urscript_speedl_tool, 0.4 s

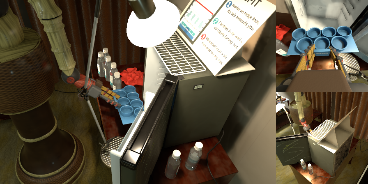R -79 839 806, 73 68 10, 28 -16 -95, 54. Base. Camera 1780, 3 69 72, 100 -5 0

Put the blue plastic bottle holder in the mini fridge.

speedl(in_tool([0.058, 0.037, 0.135, -0.18, -0.02, -0.20]), a=5)
rq_move(174)
set_base([0.000, 0.000, 0.000])
